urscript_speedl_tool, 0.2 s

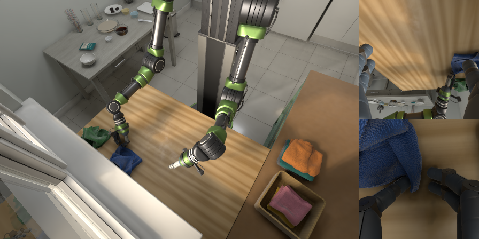R -422 1006 473, -27 88 -38, -83 -1 56, 23, tips 0 -21 145, 12 20 146, -12 20 146. L -36 822 303, -23 91 34, -82 1 -57, 126, tips 0 73 146, 12 -71 147, -12 -71 147. Base. Camera 1833, -6 85 53, 100 7 0

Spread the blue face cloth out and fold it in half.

speedl(in_tool([0.001, -0.010, 0.000, 0.00, 0.00, 0.00]), a=5) # right
rq_move(218) # right
set_thumb([0.000, 0.022, -0.005]) # right
set_index([0.000, -0.010, 0.000]) # right
set_middle([0.000, -0.011, 0.000]) # right
speedl(in_tool([0.000, 0.000, 0.000, 0.00, 0.00, 0.00]), a=5) # left
rq_move(0) # left
set_thumb([0.000, 0.000, 0.000]) # left
set_index([0.000, 0.000, 0.000]) # left
set_middle([0.000, 0.000, 0.000]) # left
set_base([0.000, 0.000, 0.00])
